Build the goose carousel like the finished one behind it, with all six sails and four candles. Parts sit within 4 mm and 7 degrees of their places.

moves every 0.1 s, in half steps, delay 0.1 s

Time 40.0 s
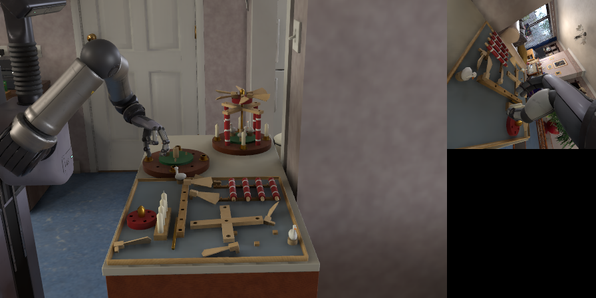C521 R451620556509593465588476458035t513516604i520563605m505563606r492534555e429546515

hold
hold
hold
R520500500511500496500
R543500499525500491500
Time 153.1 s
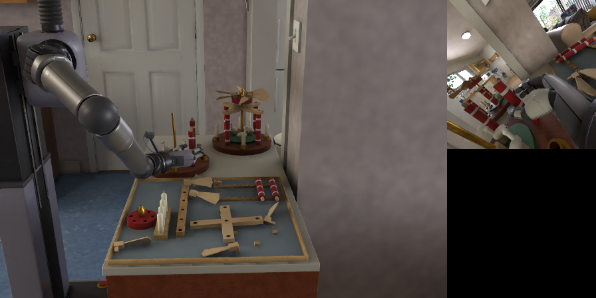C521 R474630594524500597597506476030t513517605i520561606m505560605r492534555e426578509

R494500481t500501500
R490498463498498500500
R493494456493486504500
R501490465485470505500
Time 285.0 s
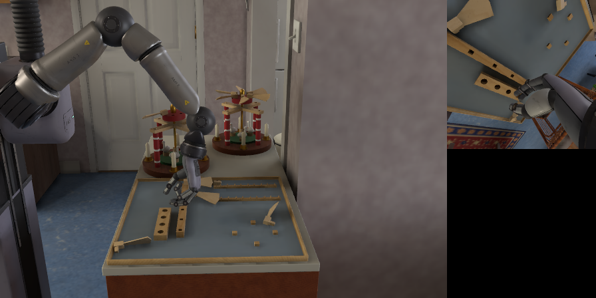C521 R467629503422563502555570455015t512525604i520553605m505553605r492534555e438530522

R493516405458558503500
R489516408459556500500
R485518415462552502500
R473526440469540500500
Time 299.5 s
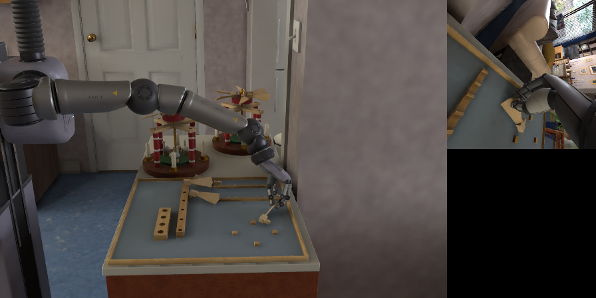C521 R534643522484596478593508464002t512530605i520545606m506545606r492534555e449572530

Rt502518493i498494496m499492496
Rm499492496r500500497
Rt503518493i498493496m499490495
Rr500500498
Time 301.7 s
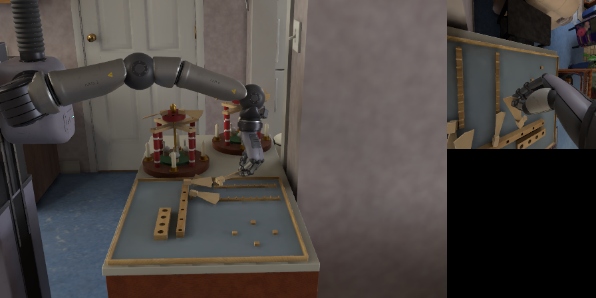C521 R512625538455584532545552428000t512533604i519544605m504543605r492536547e448556531

R446462548544560516500
R440462547545560511500
R434464546544560507500
R430464547545560501500t500517493
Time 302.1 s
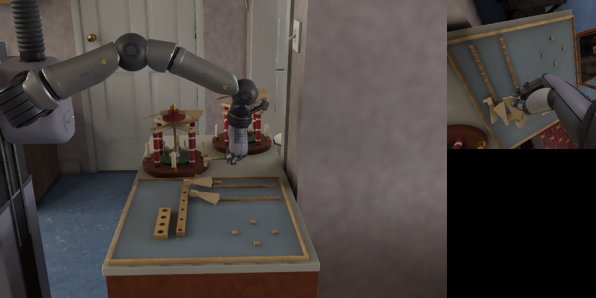C521 R503618547466567566515573433000t512533604i519544605m504543605r492536547e445544528

R428466547544560497500
R426466548544560493500
R424466550543560491500
R424466550542560487500
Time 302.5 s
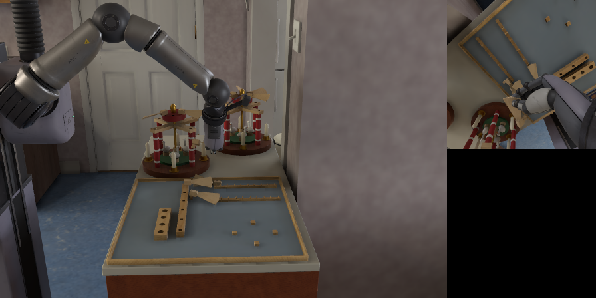C521 R493612556496546589496588454000t512533604i519544605m504543605r492536547e435527524

R425466552542560483500
R429470551539558480500e471474357
R440478545529548482500e499520325
R448486537520534488500e529588294
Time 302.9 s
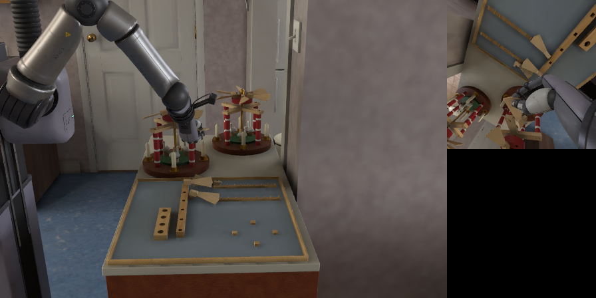C521 R482605565532521592494598480000t512533604i519544605m504543605r492536547e426516510

R460490524513526491500e540636308
R471486518512526489500
R475480519513532483500
R464474536517542474500
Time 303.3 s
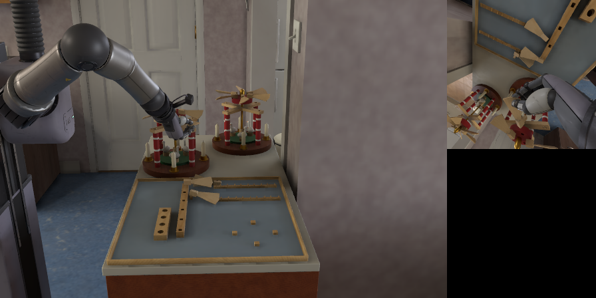C521 R475603569548511587497599489000t512533604i519544605m504543605r492536547e432534478

R449468549522552467500
R436462558525560462500t499517493i499492497
R432460559526562458500
R430462559524560456500
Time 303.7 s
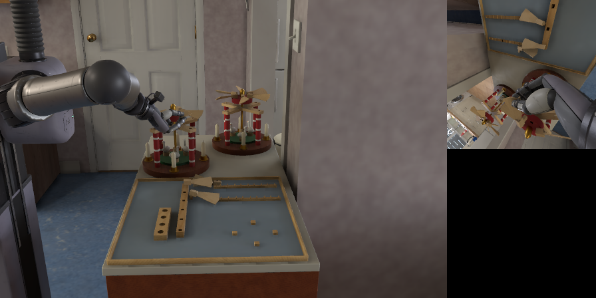C521 R467598576572492569513599498000t512533604i520544605m504543606r492536547e441552478

R435474552521554461500
R449500539514542471500
R466522521509526482500
R483524508502514489500
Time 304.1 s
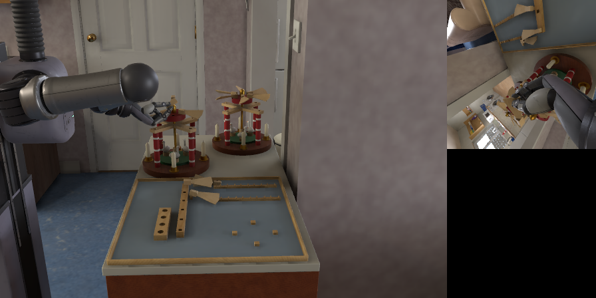C521 R457594584584469544533594502000t511533604i520543605m504543606r492536547e451559509

hold
R500504500500502498500
hold
hold
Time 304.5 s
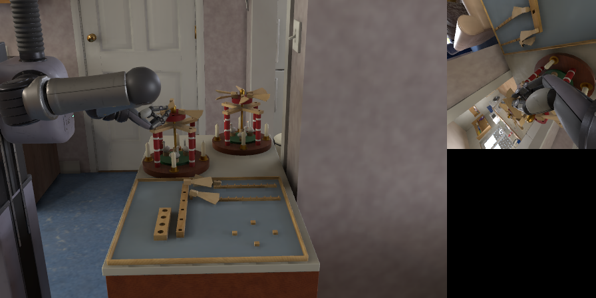C521 R456597584585466541536593502000t511533604i520543605m504543606r492536547e451562516

R504506497496496501500
R505514493492494502500
R507520493490492500500
R505522495
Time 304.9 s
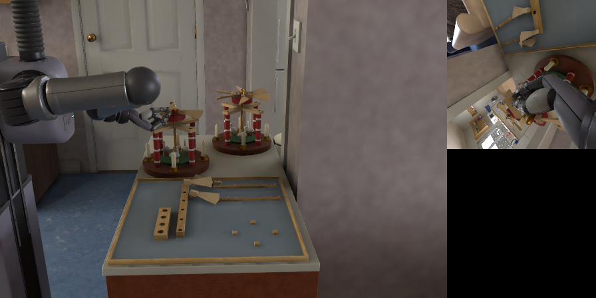C521 R457598584584468543536593500000t511533604i520543605m504543606r492536547e451562515

R502516498
hold
hold
hold
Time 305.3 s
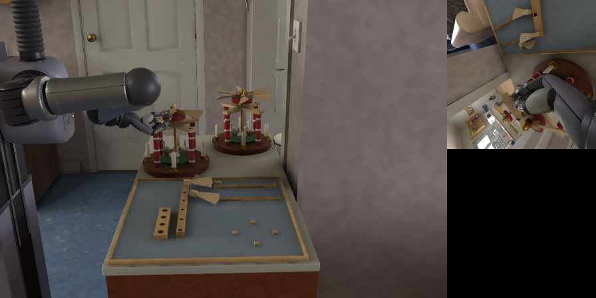C521 R457601583583468545536593499000t511533604i520543605m504543606r492536547e451563514

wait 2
R500500502498500500500
R498502502
R498502502
R498504502500498500500
R498506502
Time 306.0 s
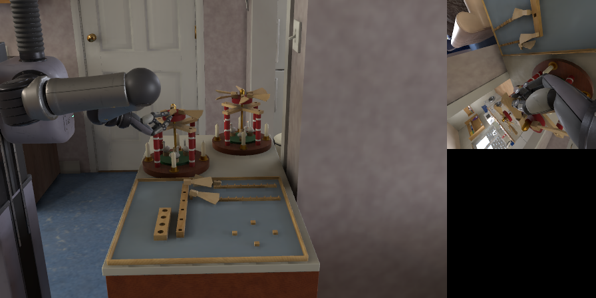C521 R457601583583469546536593498000t511533604i520543605m504543606r492536547e451563514

R500508500
R498510500
R498510500
R498512502500502500500
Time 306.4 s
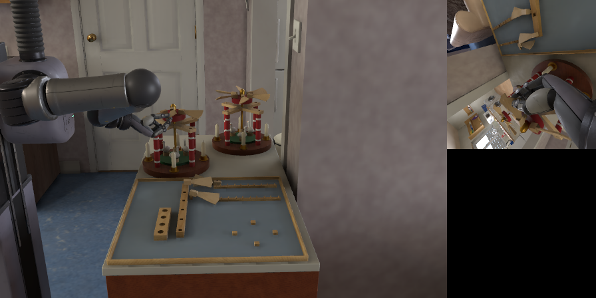C521 R457603583583469546536593498000t511533604i520543605m504543606r492536547e452563514

R498512502t501517493m500491495
R498512502
R498512500
R498508500
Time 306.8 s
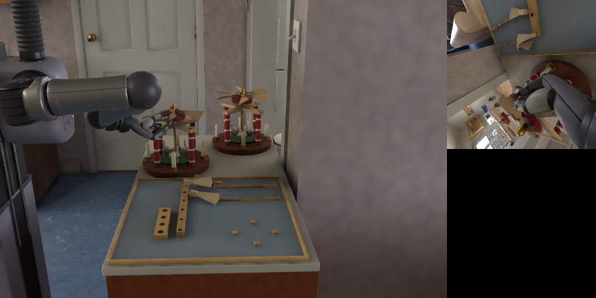C521 R457605584583469546536593498000t512533604i520543605m504543606r492536547e452565515

hold
hold
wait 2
Rt500513495i498494497m500493496
Rt500505499i499498499m500497499
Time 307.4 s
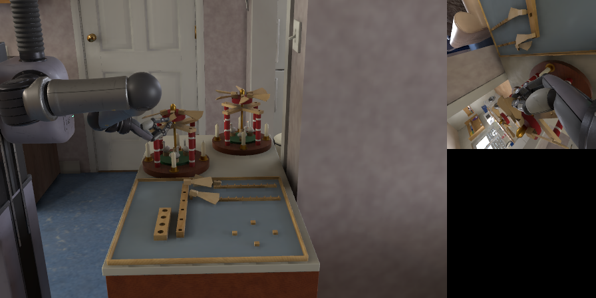C521 R457606584583469546536593498000t512533604i520543605m504543606r492536547e452566516

Rt500499500i500501500m500501500
Rt500498500i500502500m500502500
Rt500497500i500503500m500503500
Rt500496500i500504500m500504500
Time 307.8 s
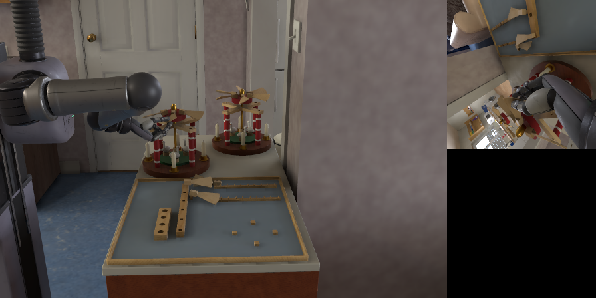C521 R457606584583469546536593498002t512531605i520545605m504545606r492536547e452566516

Rt500491500i500511500m500511500r500499504
Rt501493500m501509500
Rr500499505
Rr500499504
